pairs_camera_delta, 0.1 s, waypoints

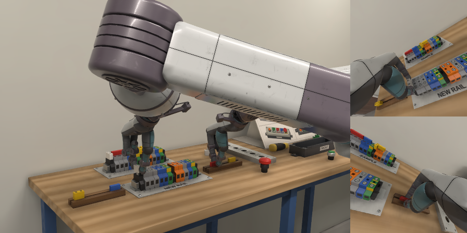R 140 145 1337, -6 96 27, -44 -27 86, 0, tips 21 42 153, 25 67 155, 9 54 92. L -111 141 1150, -4 97 23, 66 20 -73, 12, tips 22 -33 153, 25 -76 155, 9 -56 79. Camera 451, 2 -98 -20

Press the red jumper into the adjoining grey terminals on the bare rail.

R: position x=+0 y=+0 z=+0 rotation rx=+0.0 ry=-0.2 rz=+0.3 thumb thumb_x=+2 thumb_y=+17 thumb_z=-6 index index_x=+3 index_y=-16 index_z=-6 middle middle_x=+0 middle_y=-1 middle_z=-3 | L: position x=+0 y=+0 z=-1 rotation rx=-0.4 ry=+0.6 rz=+0.2 grip=-12 thumb thumb_x=+0 thumb_y=-5 thumb_z=-1 index index_x=+0 index_y=+4 index_z=-1 middle middle_x=+0 middle_y=+1 middle_z=+0
